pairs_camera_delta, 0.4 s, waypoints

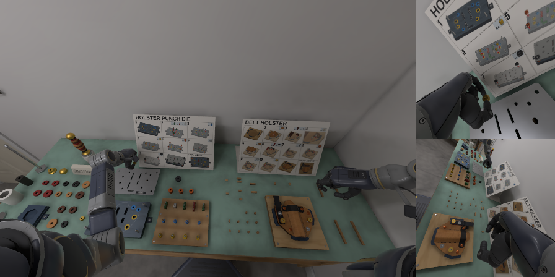R 429 193 551, 0 67 74, -87 -36 33, 11, tips 18 29 106, 18 65 108, 7 44 74, -10 40 66, -22 39 60. L -390 135 821, 0 66 75, 5 75 -66, 5, tips 18 -32 107, 18 -59 108, 6 -45 63, -10 -42 56, -22 -42 51. Base. Head 3 48. Camera 769, 0 -67 -74

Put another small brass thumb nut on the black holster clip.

R: position x=-2 y=-1 z=+0 rotation rx=+0.0 ry=+0.1 rz=-0.1 grip=+1 thumb thumb_x=+0 thumb_y=+0 thumb_z=+0 index index_x=+0 index_y=-1 index_z=+0 middle middle_x=+0 middle_y=+0 middle_z=+0 ring ring_x=+0 ring_y=+0 ring_z=+0 little little_x=+0 little_y=+0 little_z=+0 | L: position x=-2 y=+0 z=+1 rotation rx=-0.1 ry=+0.1 rz=-0.1 grip=-5 thumb thumb_x=+0 thumb_y=-5 thumb_z=-3 index index_x=+1 index_y=+7 index_z=-3 middle middle_x=+0 middle_y=+0 middle_z=+0 ring ring_x=+0 ring_y=+0 ring_z=+0 little little_x=+0 little_y=+0 little_z=+0 | base forward=-24 left=-39 turn_left=+0.0 | head pan=+0.1 tilt=+0.0
